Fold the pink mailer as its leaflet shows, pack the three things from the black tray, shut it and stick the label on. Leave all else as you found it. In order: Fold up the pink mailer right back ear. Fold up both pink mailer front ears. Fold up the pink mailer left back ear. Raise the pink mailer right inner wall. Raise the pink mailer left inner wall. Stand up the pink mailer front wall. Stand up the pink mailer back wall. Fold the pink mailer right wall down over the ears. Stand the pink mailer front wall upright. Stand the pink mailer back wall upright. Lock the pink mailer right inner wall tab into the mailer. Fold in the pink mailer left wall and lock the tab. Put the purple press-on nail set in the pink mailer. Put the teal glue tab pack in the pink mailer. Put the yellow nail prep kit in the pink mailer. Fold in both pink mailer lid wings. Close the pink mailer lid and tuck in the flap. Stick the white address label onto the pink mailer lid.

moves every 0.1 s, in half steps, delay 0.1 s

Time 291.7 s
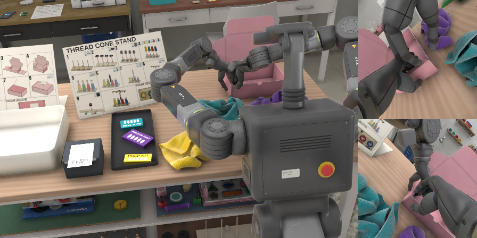C533 R551690603492597521464478590031t515524625i521570625m504570625r487570622l473572609e640629563 L545705618503600499401503490005t515460623i521440625m504440625r487439621l473440609e481663553

Lt499498499i500504499l500499500
hold
Rm500504501 Lt499498499i500503499
Ri500500501 Lt500499500
Ll500499500
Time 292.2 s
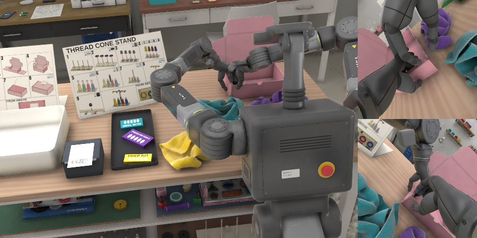C533 R551690603491597521464477590030t515524625i521570625m504569625r487570622l473572609e641630564 L545705618504600498401503490006t515462623i521440625m504440625r487439621l473439609e482663553

Ri501501501
R504526501 Lt501494498i500505499
R504516501 Lt501489496i500506498m500503498r501501500
R504508501m499505500
R506502501 Lt501489496i499507498m500504498
R506500501 Lm501504499r500501500
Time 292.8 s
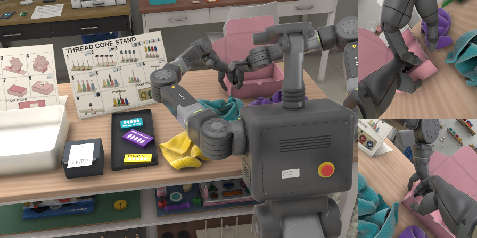C533 R551690603492598520464478591031t515524625i521570625m504569626r487570622l473572609e641629563 L545705618504600498401503490005t515461623i522441624m504440624r488440621l473438609e481663553

R506500501
hold
Ri499499500
hold
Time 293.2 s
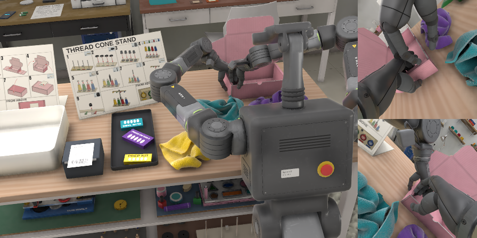C533 R551690602493598518463481591032t515524625i522571626m504570625r487570622l473572609e641629563 L545705618503600498401503490005t515461623i521441625m504441624r488440621l473438609e481663553

Rm499504501
Ri499498500
hold
R504506503
R504510503
R504516503i500499499
R504520503m500503501 L500508498
